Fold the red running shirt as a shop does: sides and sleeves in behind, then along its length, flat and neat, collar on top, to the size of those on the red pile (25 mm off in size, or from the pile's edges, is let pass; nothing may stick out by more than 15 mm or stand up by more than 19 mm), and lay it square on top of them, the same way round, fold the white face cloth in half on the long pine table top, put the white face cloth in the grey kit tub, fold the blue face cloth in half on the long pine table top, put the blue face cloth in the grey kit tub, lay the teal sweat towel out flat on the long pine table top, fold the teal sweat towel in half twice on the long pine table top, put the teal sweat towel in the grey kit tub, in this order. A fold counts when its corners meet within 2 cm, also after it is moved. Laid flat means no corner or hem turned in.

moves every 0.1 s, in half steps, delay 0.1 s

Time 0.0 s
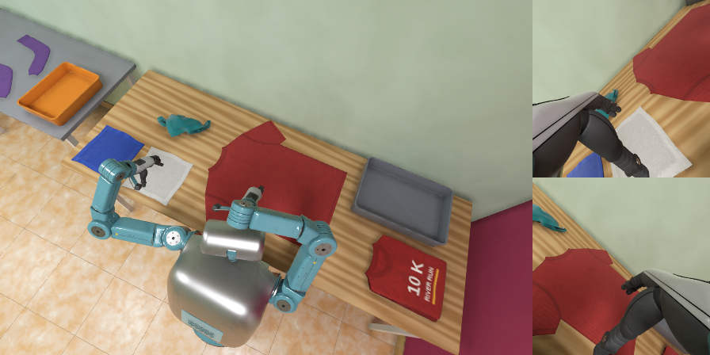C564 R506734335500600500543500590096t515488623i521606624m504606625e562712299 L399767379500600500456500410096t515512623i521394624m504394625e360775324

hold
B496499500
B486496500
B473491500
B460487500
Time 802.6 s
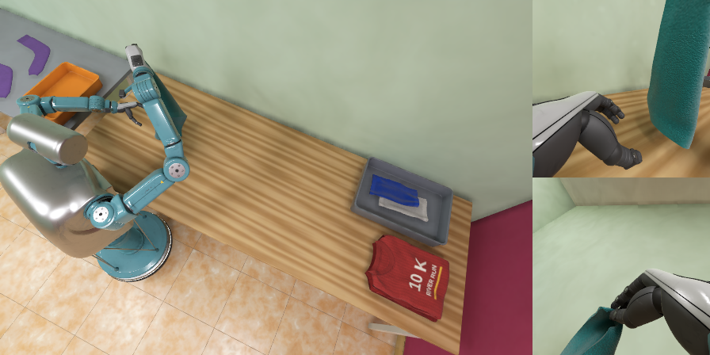C564 R394684460474562574479422558000t515537625i522552626m505550625e435727368 L362799476566567464442514420063t515492624i521414625m504414625e244770462

hold
hold
hold
hold
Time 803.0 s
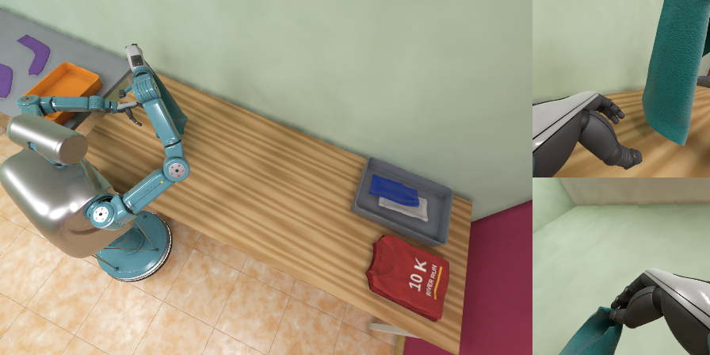C564 R394684460474562574479422558000t515537625i522552626m505550625e435727368 L362799476566567464442514420063t515492624i521414625m504414625e244770462

hold
hold
hold
hold
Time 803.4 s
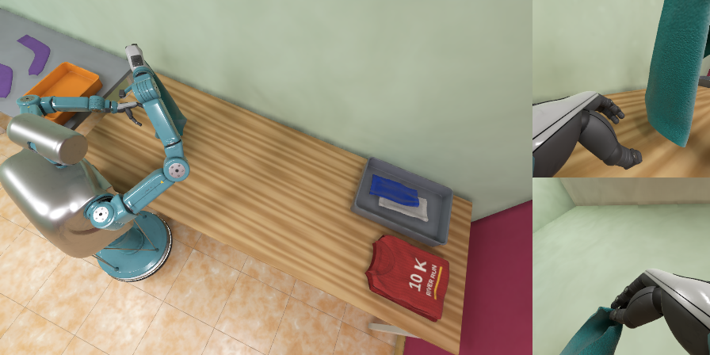C564 R394684460474562574479422558000t515537625i522552626m505550625e435727368 L362799476566567464442514420063t515492624i521414625m504414625e244770462

hold
hold
hold
hold
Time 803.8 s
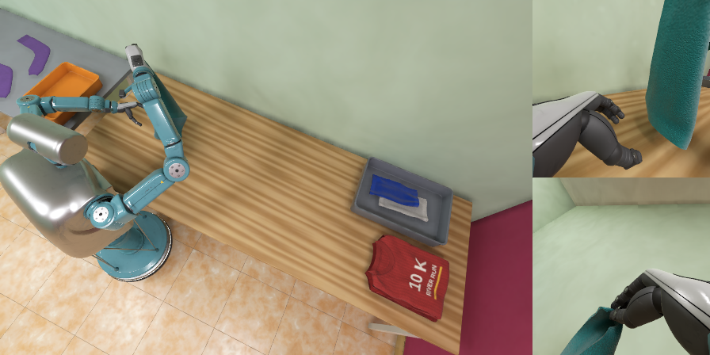C564 R394684460474562574479422558000t515537625i522552626m505550625e435727368 L362799476566567464442514420063t515492624i521414625m504414625e244770462

hold
hold
hold
hold
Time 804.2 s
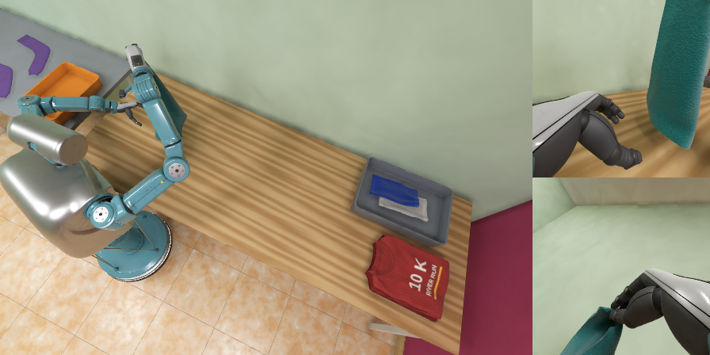C564 R394684460474562574479422558000t515537625i522552626m505550625e435727368 L362799476566567464442514420063t515492624i521414625m504414625e244770462

hold
hold
hold
hold
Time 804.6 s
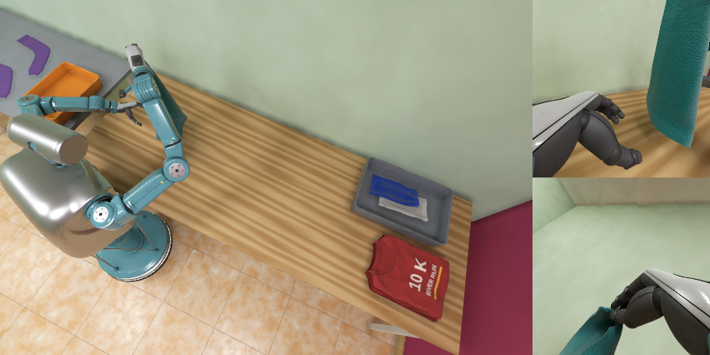C564 R394684460474562574479422558000t515537625i522552626m505550625e435727368 L362799476566567464442514420063t515492624i521414625m504414625e244770462

hold
hold
hold
hold
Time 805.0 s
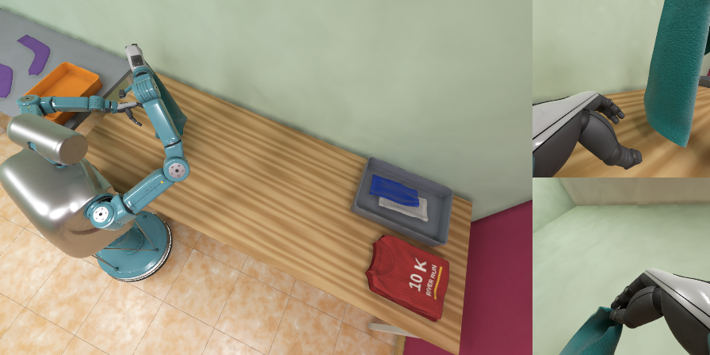C564 R394684460474562574479422558000t515537625i522552626m505550625e435727368 L362799476566567464442514420063t515492624i521414625m504414625e244770462

hold
hold
hold
hold
